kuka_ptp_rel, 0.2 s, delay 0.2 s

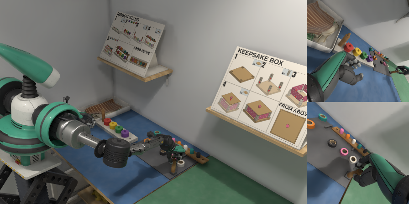R joints 71 90 -83 97 77 -34 17, 493 -485 87, 1 1 -100, 100 -4 1, 11, tips 16 32 123, 25 55 124, 5 61 125, -10 40 60, -21 39 55. L joints 0 13 5 108 74 -63 29, 460 106 90, -6 -97 -24, -96 -1 26, 22, tips 15 -28 124, 21 -66 126, 4 -66 125, -13 -66 122, -27 -68 109. Torso joints 243. Base. Camera -641 -1279 1165, 68 56 -47, 64 -77 1

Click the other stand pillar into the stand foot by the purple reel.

R: PTP_REL {A1 0.35, A2 0.39, A3 0.52, A4 0.42, A5 0.38, A6 -0.84, A7 -0.27}
R: GRIP(0.4)
R: SET_little({little_x -0.4, little_y 1.1, little_z -1.3})
L: GRIP(22.3)
